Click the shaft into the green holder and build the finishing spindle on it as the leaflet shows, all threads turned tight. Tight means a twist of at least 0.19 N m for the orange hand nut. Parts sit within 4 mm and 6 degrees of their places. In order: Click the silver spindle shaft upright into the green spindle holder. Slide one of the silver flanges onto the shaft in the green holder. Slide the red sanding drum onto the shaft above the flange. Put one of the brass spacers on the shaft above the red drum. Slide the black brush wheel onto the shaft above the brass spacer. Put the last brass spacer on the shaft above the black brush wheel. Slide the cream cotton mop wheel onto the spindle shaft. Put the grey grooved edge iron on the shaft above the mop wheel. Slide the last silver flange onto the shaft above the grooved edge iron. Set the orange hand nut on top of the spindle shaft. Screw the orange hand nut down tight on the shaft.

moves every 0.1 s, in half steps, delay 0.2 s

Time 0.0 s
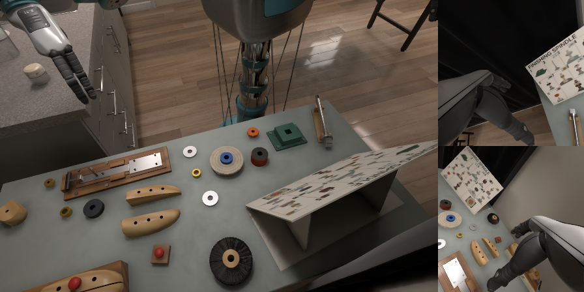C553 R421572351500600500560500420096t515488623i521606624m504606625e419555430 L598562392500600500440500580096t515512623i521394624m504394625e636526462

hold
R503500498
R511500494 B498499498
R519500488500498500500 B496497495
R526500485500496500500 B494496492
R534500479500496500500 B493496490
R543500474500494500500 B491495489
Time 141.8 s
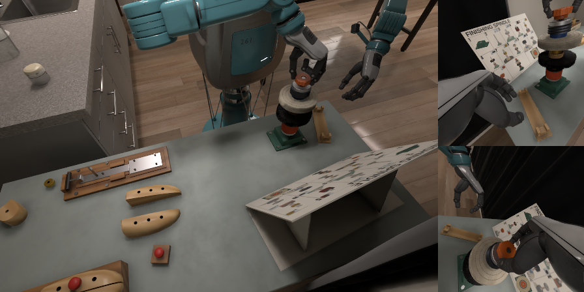C553 R549602384499600501579501439022t516522624i515572625m507544564e459557378 L597635408454589500500500600033t515477624i523429625m507429625e648582498

R500500500500610500500t500508499i501492499e597458534
R500500500498602501500t500501500i499500500e587456541
R500500500498576501500t500499500i499501500
R500500500498538501500t501499500i500502500
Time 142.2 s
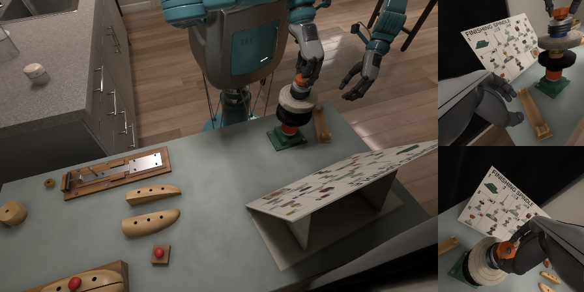C553 R549602384500600501509501400023t515521624i516572625m507545563e478547384 L597635408454589500500500600033t515477624i523429625m507429625e648582498

R499502498500490500500t501499500i500502500
R500500500502442499500t501498500i500503500e451500485
R500500500502410499500t500496500i500504500m500499504
R500500500500394500500m500499506
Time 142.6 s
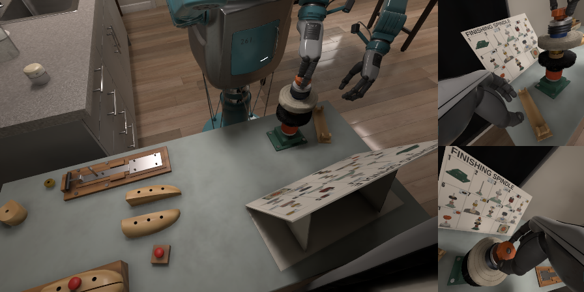C553 R549602384499600500479500402026t515518625i515574625m507545563e486544387 L597635408454589500500500600033t515477624i523429625m507429625e648582498

R500500500500388500500m500500506
R500500500502386499500t500499500i500501500m500500506
R500500500502388499500m499500505
R500500500502392499500m499499504
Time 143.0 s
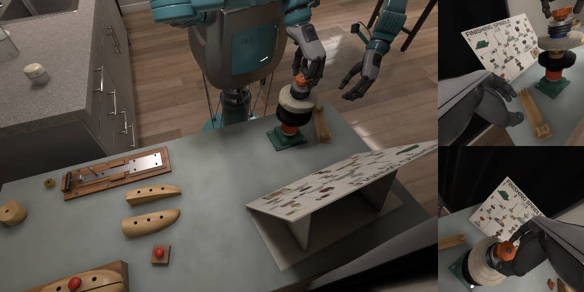C553 R549602384499600500550501413031t515515625i515578625m507544568e468549381 L597635408454589500500500600033t515477624i523429625m507429625e648582498

R500500500502396499500
R499500498503398498500
R500500497502398499500m500500501e511566484
R502500499502394499500e545572483
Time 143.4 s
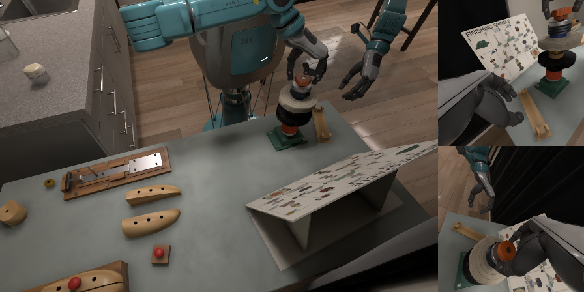C553 R549602384499600500597501475031t515515625i515578625m506543573e455561378 L597635408454589500500500600033t515477624i523429625m507429625e648582498

R503500500502388499500
R500500500500386500500
R500500500500386500500t500503500i500497500
R501500502500392500500t500505500i500495500e600498512
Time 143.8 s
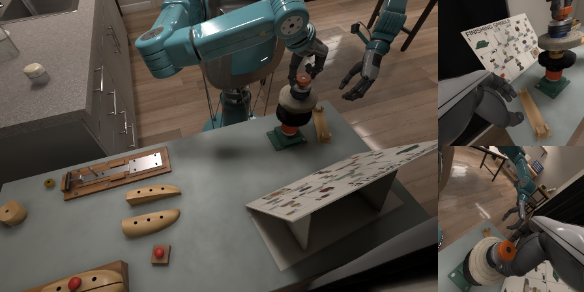C553 R549602384500600500587500550031t515515625i515579625m506543574e462574375 L597635408454589500500500600033t515477624i523429625m507429625e648582498

R501502502500406500500t500505500
R500500500498444501500t500505500i500498500
R500500500498480501500t500504500i500501500
Rt500504500
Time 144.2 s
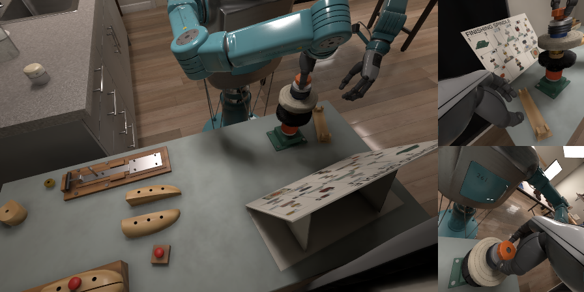C553 R549602384501600501528499596026t515518625i515575625m506543574e482575376 L597635408454589500500500600033t515477624i523429625m507429625e648582498

R500500500498500501500t500502499i500496499
R500500500498506501500t501508498i501490498m500500498
R500500500498538501500t501510498i501488498m501500497
R500500500498576501500t501512498i501488498e423500486
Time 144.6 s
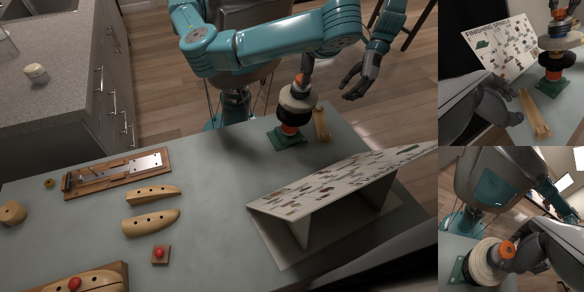C553 R549602384500600501519499598023t515521625i515575625m506543574e484575377 L597635408454589500500500600033t515477624i523429625m507429625e648582498

R499500498500600500500t501513497i501487498m500500497
R499500498500610500500t501515497i501486498m500500497
R500500500500614500500m500500497e404480500
R500500500499614498500i501485497m500500497
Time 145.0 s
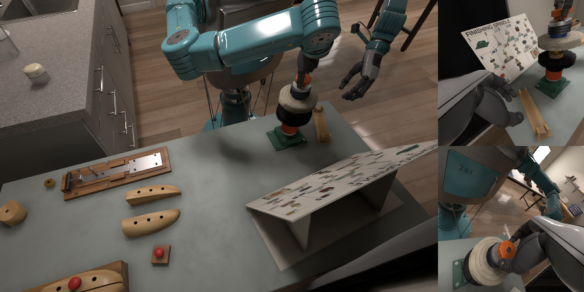C553 R549602384499600500561501579021t515522624i516573625m507543571e472575375 L596635408454589500500500600033t515477624i523429625m507429625e648582498

R499500498500612497500m500500497
R499500498500608497500
R500500500500604500500m500500497
R500500500500604500500e526446511
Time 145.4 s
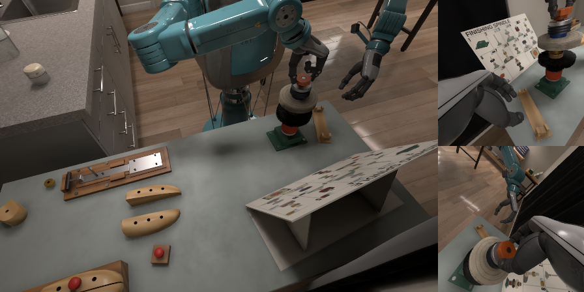C553 R549602384499600500600501509021t515522624i515573625m506543567e456569376 L597635408454589500500500600033t515477624i523429625m507429625e648582498

R502500499500608500500
R500500500500612500500m500501498
R500500497500614500500e589454517
R500500497500614500500t501514497i502487497m500501499
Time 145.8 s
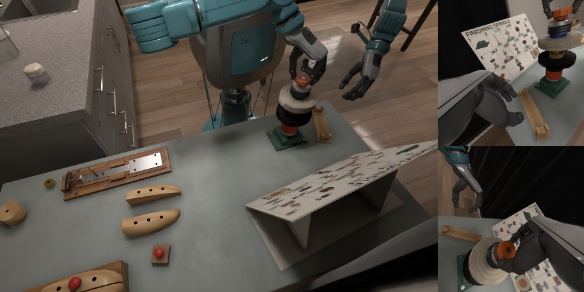C553 R549602384499600500578501437021t515522624i515573625m506543564e460559378 L597635408454589500500500600033t515477624i523429625m507429625e648582498

R500500500498610501500t501507499i501494499e594448537
R500500500498602501500t500501500i500501500m500499501e587436551
R500500500498574501500t500499500i499502500e558450543
Ri499502500
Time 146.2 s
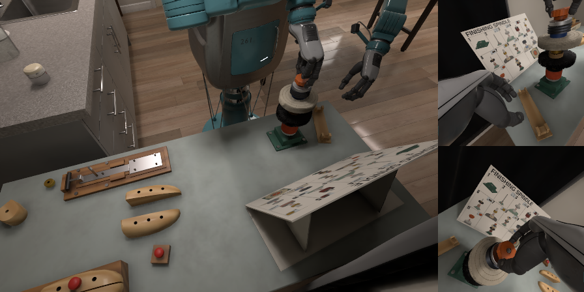C553 R549602384500600501507501400023t515521624i516572625m506545563e479549383 L597635408454589500500500600033t515477624i523429625m507429625e648582498

R499500498500484500500t501499500i500502500
R499500498500438500500t501498500i500503500
R500500500502408499500t500495500i500504500m500500504
R500500500502392499500m500500506
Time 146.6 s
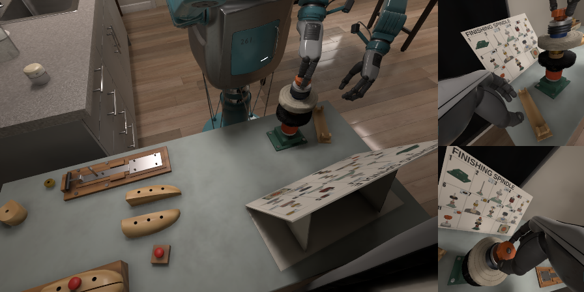C553 R549602384500600500480500402026t515519625i515575625m506543564e485543388 L597635408454589500500500600033t515477624i523429625m507429625e648582498

R500500500502388499500t500497500m500500506
R500500500502386499500m500500506
R500500500502388499500m500500505
R500500500500390497500t500501500
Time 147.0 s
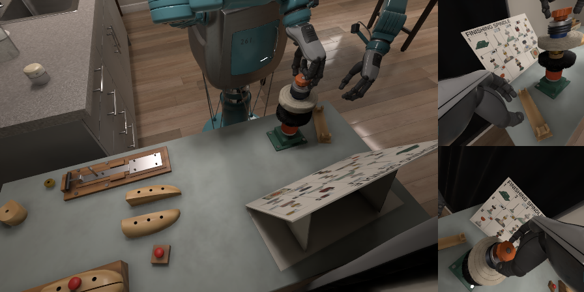C553 R549602384499600501551501414032t515514625i515578625m506543569e467549381 L597635408454589500500500600033t515477624i523429625m507429625e648582498

R500500500500394497500e464548490
R500500500500398497500
R502498499502400499500e515566483
R502500499502396499500
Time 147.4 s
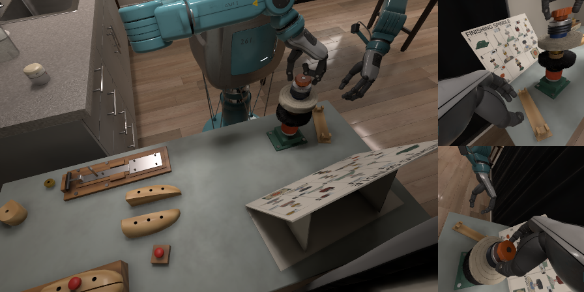C553 R549602384499600500597501477031t515515625i515579625m506543574e454561378 L597635408454589500500500600033t515477624i523429625m507429625e648582498

R502502499502392499500
R500500500500388500500
R500500500500388500500t500503500i500497500
R501500502500394500500t500505500i500495500e601500510
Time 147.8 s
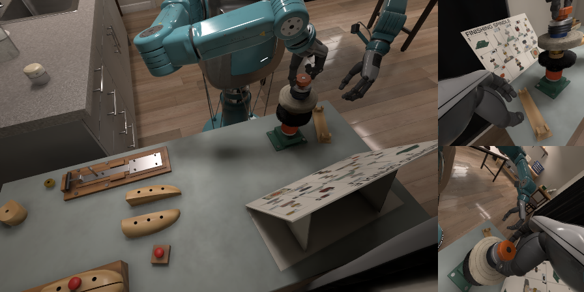C553 R549602384500600500587500550031t515515625i515579625m506543574e462573375 L597635407454589500500500600033t515477624i523429625m507429625e648582498

R501500502500406500500t500505500
R500498500498442501500t500505500i500501500
Rt500504500i500501500
Rt500505499i501495500
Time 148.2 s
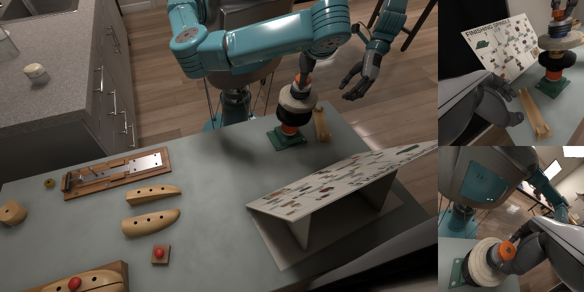C553 R549602384501600501528499596026t515519625i515575625m506543574e481574377 L597635408454589500500500600033t515477624i523429625m507429625e648582498

R500500500498500501500t500510498i501488499m500500497
Rt501514497i502484497
R500500500500506500500t501514497m500500497
R500500500498536501500t501516496i501484496m500500497
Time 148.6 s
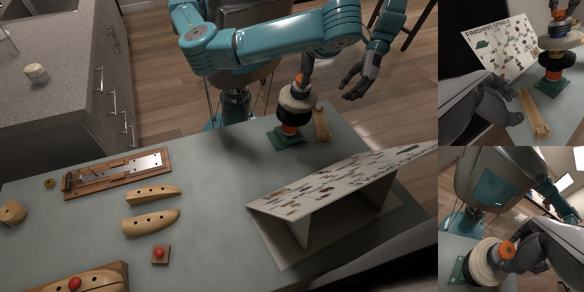C553 R549602384500600501519499598022t515521624i515574625m506543573e484574377 L597635408454589500500500600033t515477624i523429625m507429625e648582498

R500500500498572501500m500500497e426498486
R499500498499598498500i501485497m500500497
R499500498499610498500m500500497
R500500497500614500500e407478501
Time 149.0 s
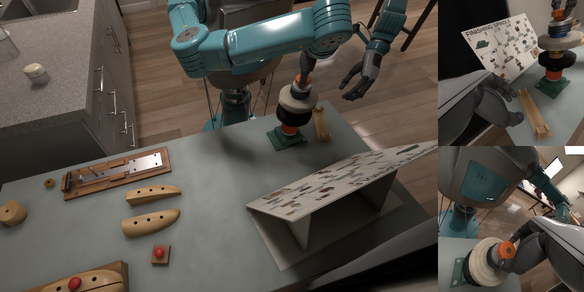C553 R549602384499600500544500590021t515522624i515572625m506543569e477574376 L597635408454589500500500600033t515477624i523429625m507429625e648582498

R502500499500614500500i502484497m500500497
R500500500499610498500
R499500498499606498500
R499502498502604499500m500501498e495446514
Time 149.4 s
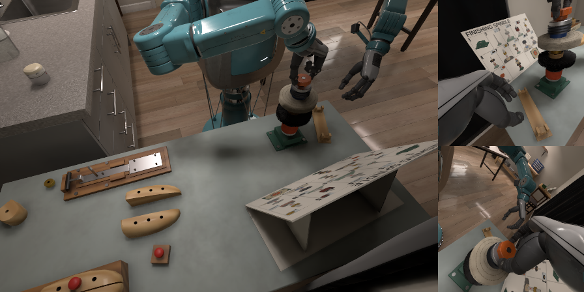C553 R549602384499600500595501530021t515522624i515573625m507543566e458570375 L597635408454589500500500600033t515477624i523429625m507429625e648582498

R502502499502606499500
R502502499500608500500
R500502497500612500500
R500500497500614500500e591450521
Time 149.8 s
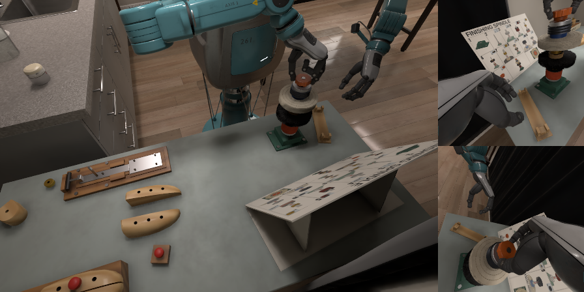C553 R549602384500600500589501455022t515522624i515573625m507544563e456559378 L597634408454589500500500600033t515477624i523429625m507429625e648582498

R499500498500614500500
R500502500498608501500e599466530
R500502500500600503500t501515497i501486497m500501500e586458540
R499500498498574501500t501507499i501493499
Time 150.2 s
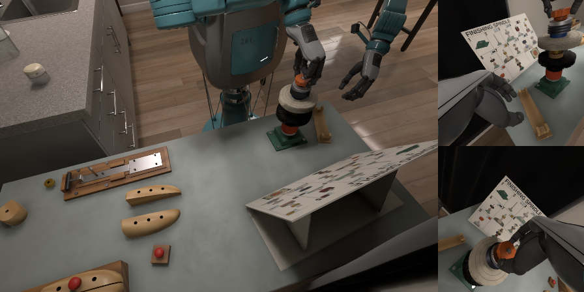C553 R549602384500600501528501404022t515521624i515572625m507544563e473550382 L597635408454589500500500600033t515477624i523429625m507429625e648582498

R499500498500538500500t501500500i501500500m500499500
R499500498500512500500t500499500i500501500m500499500
R500500500500502500500t500499500i500502500
R501500502500486500500t500499500i500503500
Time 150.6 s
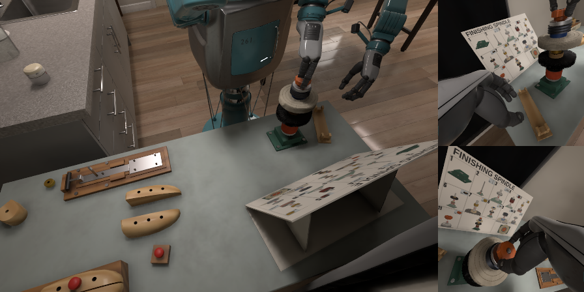C553 R549602384500600500476500403024t515520624i516572625m506545563e486544387 L597635408454589500500500600033t515477624i523429625m507429625e648582498

R500500500500464500500t500498500i500504500
R499502498502434499500t500496500i500504500m500499505e442500484
R500502500502408499500t500497500m500499507
R500500500502394499500m500500508
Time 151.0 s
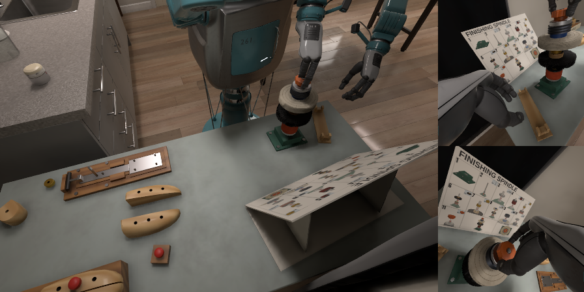C553 R549602384499600500486500401027t515518624i516575625m507544563e484545387 L597635408454589500500500600033t515477624i523429625m507429625e648582498

R500500500502388499500m500500506
R500500500502388499500m500500504e407548478
R500500500502392499500
R500498500500404497500t500505500i500495500m500500502
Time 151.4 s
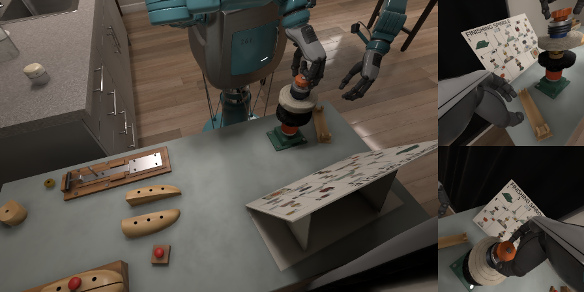C553 R549603384499600501556501417031t515515624i516578625m507543572e466550381 L597635408454589500500500600033t515477624i523429625m507429625e648582498

R502498499500424497500
R500500500500452497500t500505500
R500500500502478499500t500504500i500495500
Rt500504500i499500500
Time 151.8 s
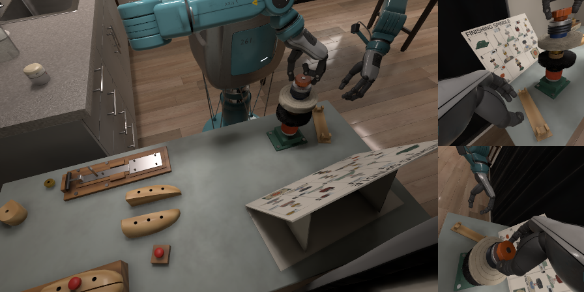C553 R549602384500600500596500472026t515518624i516575625m506543574e454559378 L597635408454589500500500600033t515477624i523429625m507429625e648582498

Rt500502499i500497499m500500499
Rt500508498i501491498m500500498
R500500500500508500500t501513497i502485497m500500497
R500500500498520501500t501515497i502485497m500500497e504480505
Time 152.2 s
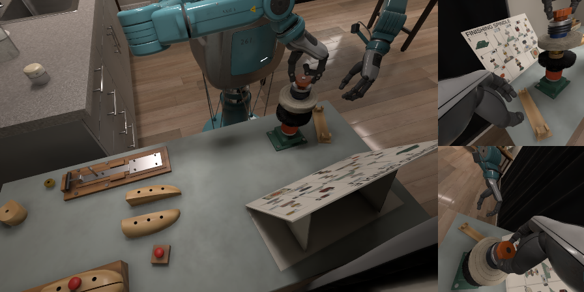C553 R549602384500600500598500481023t516520625i515574625m507543575e454561378 L597635408454589500500500600033t515477624i523429625m507429625e648582498

R500500500498536501500t501515497i501485497m500500497
R500500500500550500500m500500497
R500500500500560500500m500500497
R500500500500564500500m500500497
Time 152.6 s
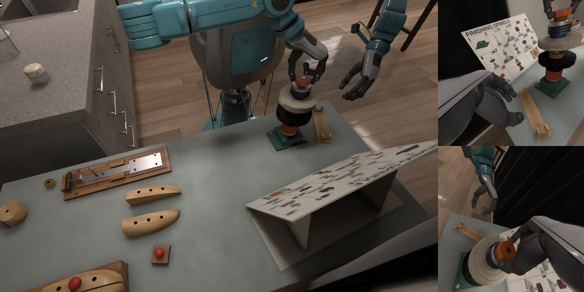C553 R549602384500600500595500468021t515521624i516572625m507543571e454558378 L597635408454589500500500600033t515477624i523429625m507429625e648582498

R500500500500564500500
R499500498500564500500t503515497m500500497e545464513
R499500498500564500500
R499500498498566501500t506515497m500500497
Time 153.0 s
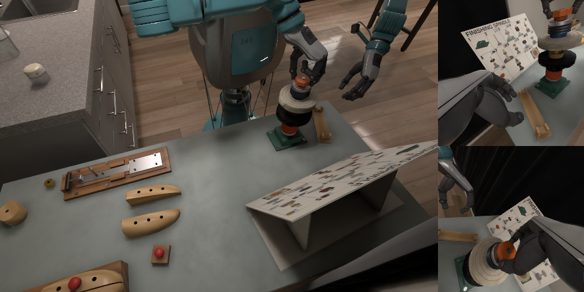C553 R549602384500600500571500430021t513521624i516572625m507543567e461553380 L597635408454589500500500600033t515477624i523429625m507429625e648582498

R499500498498556501500
R497500500500540500500
R497500500500528500500t509516497m500501499
R500500500500492500500
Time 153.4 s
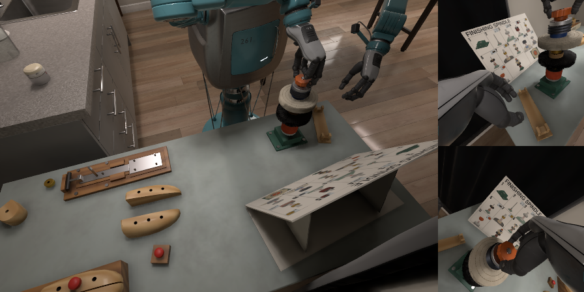C553 R549602384500600500534500406022t511521624i517572625m507543564e472547383 L597635408454589500500500600033t515477624i523429625m507429625e648582498

R500500500t512516497m500502499
hold
hold
hold
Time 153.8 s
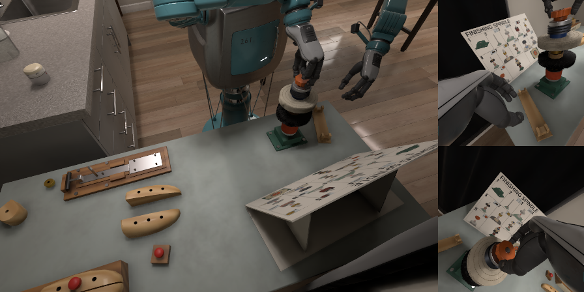C553 R548602384500600500532500405022t514521624i515571625m507544563e472547383 L596635407454589500500500600033t515477624i523429625m507429625e648582498

R500500500500500500500
R503500500
hold
Rt504516497
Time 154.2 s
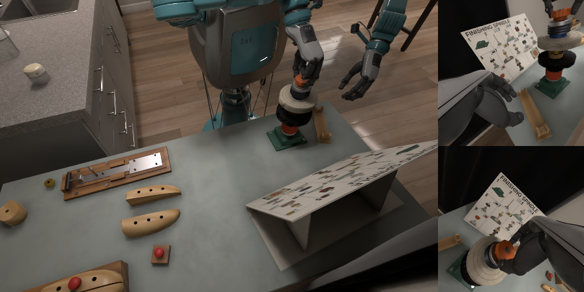C553 R548602384500600500532500405023t515521624i515571625m507545563e472547383 L596635408454589500500500600033t515477624i523429625m507429625e648582498

Rt503511498i501491498
R507500502502492499500t501503500i500497500
R508500504502488499500t500499500i500501500
R508500504499490498500t501499500
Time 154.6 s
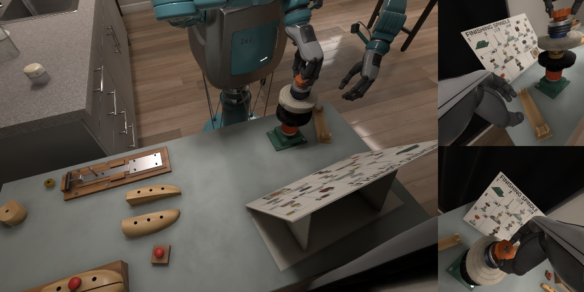C553 R548602384499600500532500405023t515520624i515571625m507545563e472547383 L596635408454589500500500600033t515477624i523429625m507429625e648582498

R508498504t501498500i501502500
R505488504t501498500
R498472501t501495500i500506500m500499502
R488450497t501488500i500513500m500498506
